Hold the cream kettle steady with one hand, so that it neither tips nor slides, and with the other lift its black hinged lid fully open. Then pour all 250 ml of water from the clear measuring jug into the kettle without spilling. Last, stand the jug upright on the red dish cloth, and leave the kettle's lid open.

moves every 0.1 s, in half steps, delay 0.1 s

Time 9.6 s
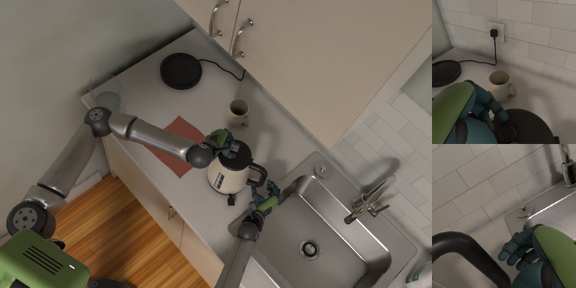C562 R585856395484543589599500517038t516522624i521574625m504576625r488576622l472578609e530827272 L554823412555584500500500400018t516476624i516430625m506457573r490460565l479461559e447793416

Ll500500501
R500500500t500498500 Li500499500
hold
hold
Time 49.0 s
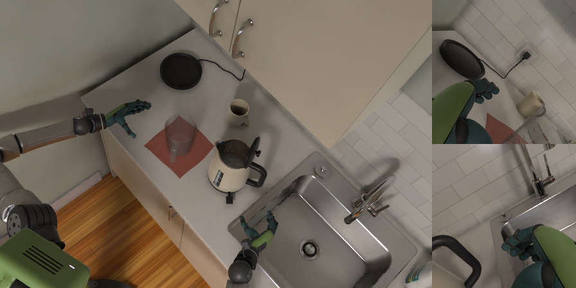C562 R576846361485543589599500517080t515499624i521594626m504594626r487595621l472596607e536835232 L475853453594512469469500405096t515524616i521382617m504381618r487381615l472387596e355828398

done
